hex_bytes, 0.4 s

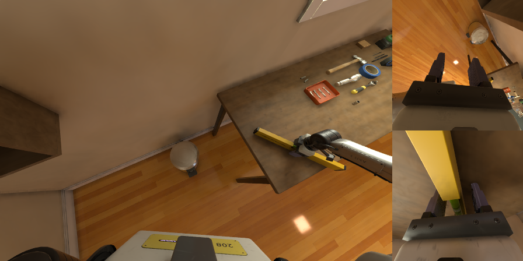R 533 692 162, -1 100 0, -48 0 -88, 54. L -449 241 -15, 0 100 0, 44 0 90, 50. Base. Camera 713, 0 93 36, 100 0 0

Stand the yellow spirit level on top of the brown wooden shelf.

80380A80580580A801F3C800800800800800800776800800800
